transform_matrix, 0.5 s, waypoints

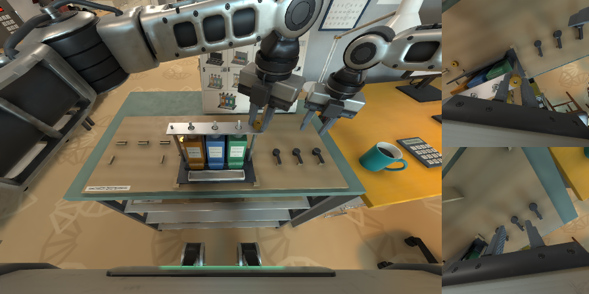R 430 -274 122, 0 0 -100, -39 -92 0, 42. L 386 -92 185, 0 0 -100, -60 -80 0, 24. Base. Head 0 52. Camera 115 0 434, 62 0 -79, 0 -100 0
right matrix: 0.919 -0.393 0.000 0.430 -0.393 -0.919 0.005 -0.274 -0.001 -0.004 -1.000 0.122; gripper: 0.042
left matrix: 0.801 -0.598 -0.002 0.386 -0.598 -0.801 0.005 -0.092 -0.005 -0.002 -1.000 0.185; gripper: 0.024
base: 0.000 0.000 0.000
head: 0.001 0.908

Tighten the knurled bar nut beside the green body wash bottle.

right matrix: 0.918 -0.397 -0.001 0.430 -0.397 -0.918 0.003 -0.274 -0.002 -0.003 -1.000 0.121
left matrix: 0.566 -0.824 0.000 0.386 -0.824 -0.566 0.002 -0.092 -0.002 -0.001 -1.000 0.185; gripper: 0.034
head: 0.004 0.907
